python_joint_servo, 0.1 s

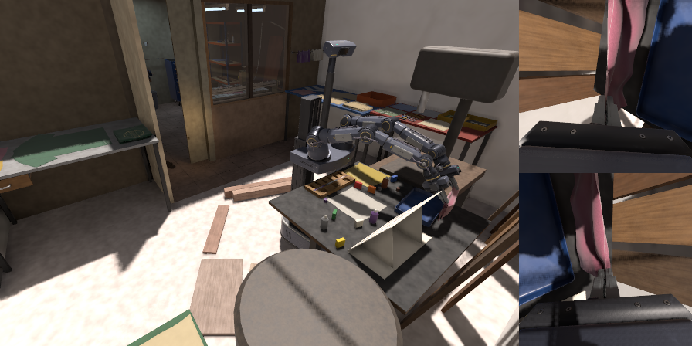R joints -13 75 -17 32 -12 36 -77, 829 -117 959, 66 1 -75, 75 1 66, 2. L joints -18 80 -22 26 -11 40 -70, 827 57 959, 66 0 -75, -75 -1 -66, 2. Torso joints 544. Base. Camera 989 -1538 1759, -64 58 -51, 67 74 0
right.servo_j([-0.224, 1.308, -0.303, 0.563, -0.216, 0.620, -1.337])
right.gripper.move(0.002)
left.servo_j([-0.317, 1.397, -0.386, 0.453, -0.196, 0.691, -1.213])
left.gripper.move(0.002)
torso.move(0.544)
base.move(0.000, 0.000, 0.000)

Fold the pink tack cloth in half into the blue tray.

right.servo_j([-0.216, 1.335, -0.305, 0.560, -0.219, 0.595, -1.331])
right.gripper.move(0.001)
left.servo_j([-0.306, 1.426, -0.388, 0.447, -0.198, 0.667, -1.206])
left.gripper.move(0.000)
